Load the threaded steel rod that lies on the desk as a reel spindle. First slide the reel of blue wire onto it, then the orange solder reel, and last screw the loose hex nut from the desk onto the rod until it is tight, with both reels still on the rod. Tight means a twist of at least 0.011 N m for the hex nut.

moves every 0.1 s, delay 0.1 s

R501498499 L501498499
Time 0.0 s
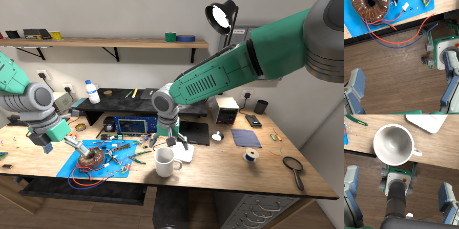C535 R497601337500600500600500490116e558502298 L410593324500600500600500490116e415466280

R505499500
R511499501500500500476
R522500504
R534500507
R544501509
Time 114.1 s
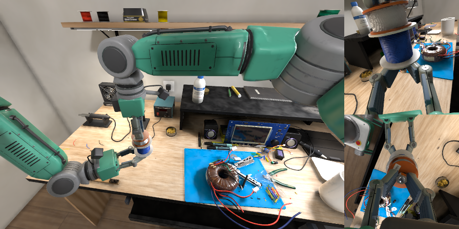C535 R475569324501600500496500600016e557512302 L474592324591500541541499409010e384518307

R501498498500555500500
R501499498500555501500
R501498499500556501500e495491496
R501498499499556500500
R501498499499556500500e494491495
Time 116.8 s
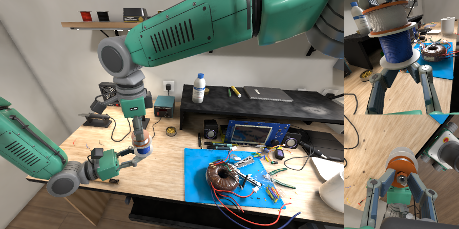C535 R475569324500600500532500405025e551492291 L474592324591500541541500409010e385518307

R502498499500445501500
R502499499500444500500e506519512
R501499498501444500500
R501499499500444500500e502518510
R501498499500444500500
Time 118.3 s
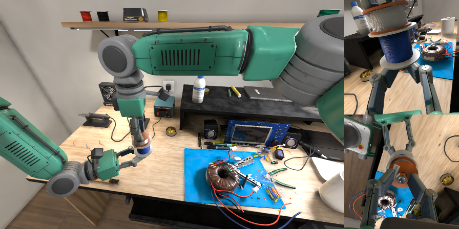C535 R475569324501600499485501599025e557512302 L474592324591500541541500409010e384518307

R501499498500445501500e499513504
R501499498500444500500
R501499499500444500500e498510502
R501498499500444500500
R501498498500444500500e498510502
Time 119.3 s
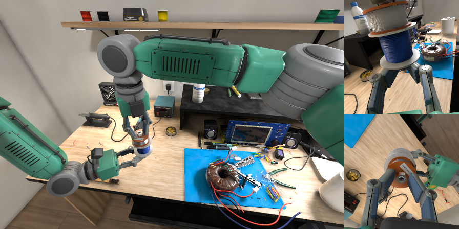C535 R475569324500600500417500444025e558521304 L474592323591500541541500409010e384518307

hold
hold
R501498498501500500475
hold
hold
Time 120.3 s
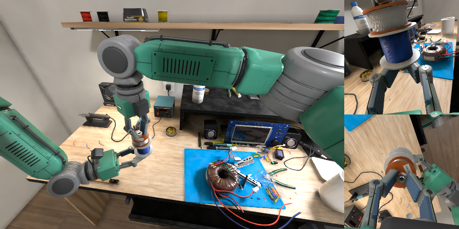C535 R475569324500600501429501429016e558522305 L474593324591500541541500409010e384518308

R501499499500549500500
R501499498500555500500e498496498
R501498498500556500500
R501498498500556500500e498495498
R501498499500555500500
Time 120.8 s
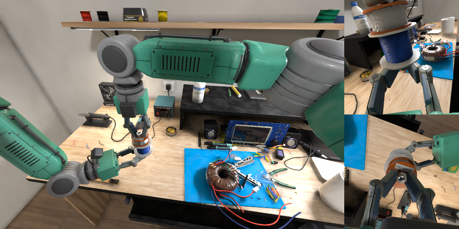C535 R475569324501600500401501512016e557519304 L474592323591500541541500409010e384518307

R501499499500555500500e497495498
R501499499500556500500
R501499498500556500500e496495498
R501498498500556500500
R501498498500556500500e497493497
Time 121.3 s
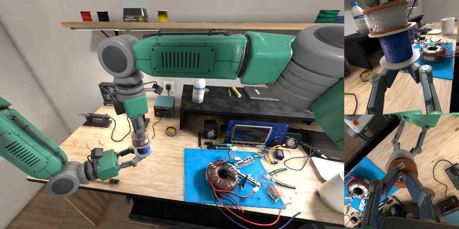C535 R475569324501600500457501590016e557515303 L474592324591500541541499409010e384518307

R501498499500556500500
R501499499500555500500e496493497
R501498499500555500500
R501498498500556500500e496492496
R501498498500556500500
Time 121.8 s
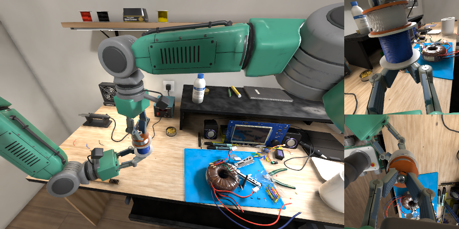C535 R475569324500600500553500585016e557509301 L474592324591500541541499409010e384518307

R501499498500556500500e495492496
R501498499500556500500
R501498499500556500500e495491495
R501499499500555500500
R501499499500555500500e494490493
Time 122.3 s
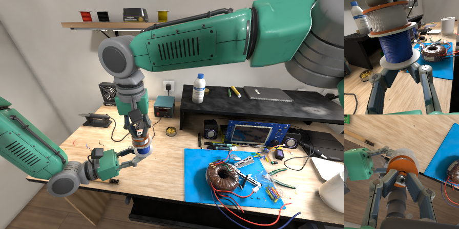C535 R475569324500600500600500500016e555503298 L474593324591500541541499409010e385518307

R501498499500556500500
R501498499500556500500e492489492
R501498499501556500500
R501499498501556500500e490488490
R501498498500543500500
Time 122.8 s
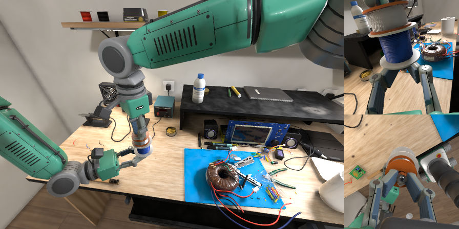C535 R475569324500600500553500415016e552495293 L474593324591500541541499409010e385518307

R501498498500522500500
hold
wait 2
R501499499500500500510
R501498499500500500509
hold
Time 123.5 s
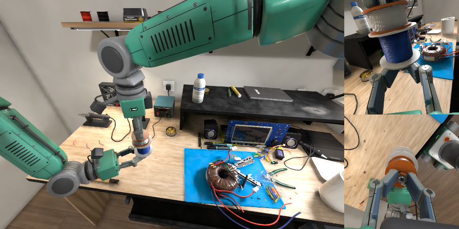C535 R475569324500600501526501404016e551492290 L474592324591500541541499409010e385518307

hold
hold
hold
R501499499500488500500
R501499498500466500500e504514510
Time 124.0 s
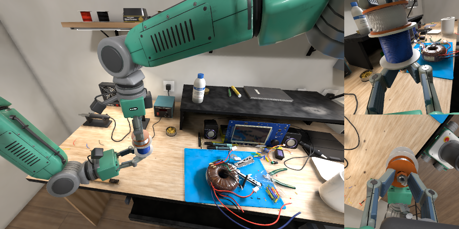C535 R475569324500600500528500404025e551492290 L474592324591500541541500409010e385518307

R502499498500450500500
R502499499500445500500e506519513
R501499499500445500500
R501499499500445500500e503519511
R501499498500444500500
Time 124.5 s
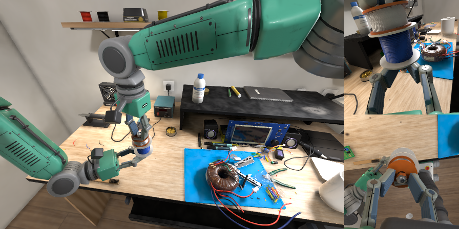C535 R475569324500600500592500462025e554499295 L474593324591500541541500409010e385518307

R501499498500444500500e502518509
R501498498500444500500
R501499499500444500500e500516507
R501499499500445500500
R501499498500445500500e499516506
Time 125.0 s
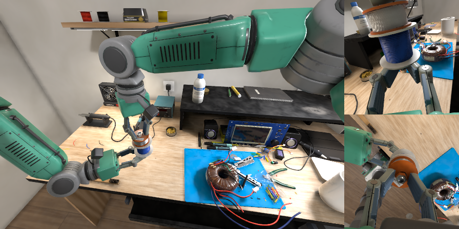C535 R475569324500600499581500558025e556506299 L474593324591500541541500409010e385518308

R501498498500444500500
R501499498500444500500e499515505
R501499499500444500500
R501499499500444500500e498513504
R501498499500445500500
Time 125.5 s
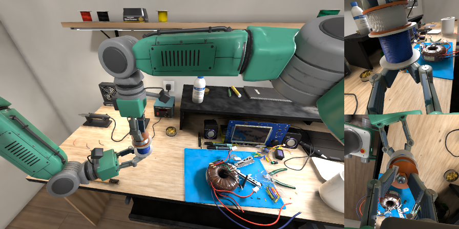C535 R475569324501600499495501600025e557512302 L474592324591500541541500409010e384518307

R501499498500445500500e499512503
R501499498500444501500
R501499499500444500500e498513503
R501498499501444500500
R501499498500445500500e498510502
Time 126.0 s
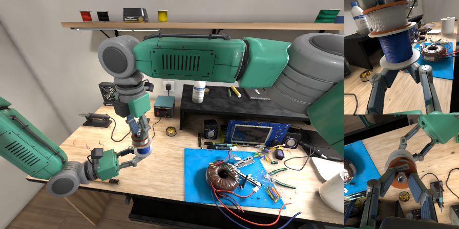C535 R475569324501600500413501549025e557517303 L474592324591500541541500409010e384518307

R501498499500444500500
R501499499500444500500e498510502
R501499499500444501500
R501499498500445500500e498510502
R501498498500457500500
